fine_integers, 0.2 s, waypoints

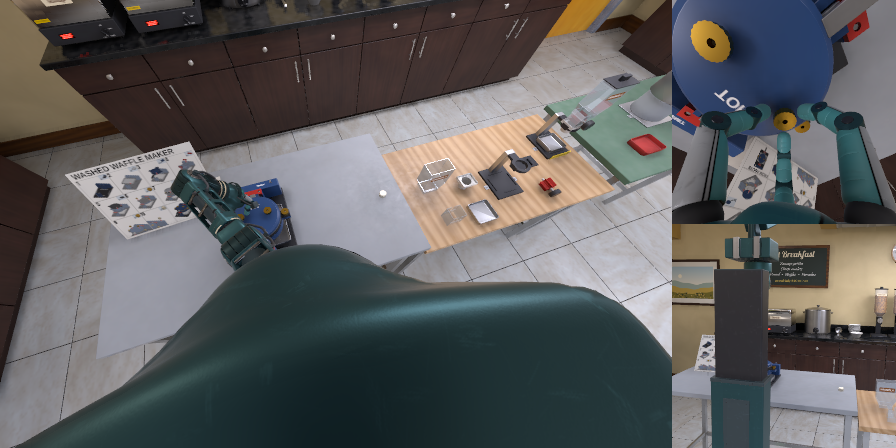R 550 205 174, -4 10 -99, -42 90 11, 37, tips 0 -27 152, 23 14 152, -23 13 152. Base. Camera 88 -18 897, 41 -13 -90, -30 -95 0
55009,20519,17420,6662,-30463,-1645,3704,0,-2687,15223,2344,1353,15220,-2297,1326,15212,0,0,0

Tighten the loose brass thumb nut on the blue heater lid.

54884,20504,17405,13862,-27701,-1328,3762,0,-2722,15211,2368,1378,15230,-2339,1319,15223,4,0,-2
